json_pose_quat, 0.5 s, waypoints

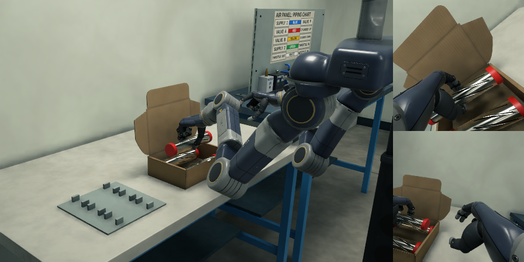R 514 -233 187, 44 53 -73, 88 -11 45, 46, tips 15 16 124, 23 77 125, 6 77 125, -10 40 66, -22 39 59. L 591 9 111, 24 0 -97, -97 1 -24, 34, tips 15 -22 124, 23 -70 125, 6 -70 126, -11 -42 56, -22 -42 51. Base. Camera -277 1097 610, 58 -75 -31, -78 -62 4
{"right": {"position": [0.514, -0.233, 0.187], "rotation": [0.028, -0.647, -0.667, -0.368], "gripper": 0.046, "thumb": [0.015, 0.016, 0.124], "index": [0.023, 0.077, 0.125], "middle": [0.006, 0.077, 0.125], "ring": [-0.010, 0.040, 0.066], "little": [-0.022, 0.039, 0.059]}, "left": {"position": [0.591, 0.009, 0.111], "rotation": [0.086, -0.700, 0.704, -0.084], "gripper": 0.034, "thumb": [0.015, -0.022, 0.124], "index": [0.023, -0.070, 0.125], "middle": [0.006, -0.070, 0.126], "ring": [-0.011, -0.042, 0.056], "little": [-0.022, -0.042, 0.051]}, "base": [0.000, 0.000, 0.000]}

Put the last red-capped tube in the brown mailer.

{"right": {"index": [0.023, 0.078, 0.125], "little": [-0.021, 0.039, 0.059]}, "left": {"position": [0.590, 0.010, 0.051], "rotation": [0.088, -0.700, 0.703, -0.087], "gripper": 0.018, "thumb": [0.018, -0.055, 0.112], "index": [0.022, -0.055, 0.121], "middle": [0.005, -0.053, 0.119], "little": [-0.022, -0.041, 0.051]}}
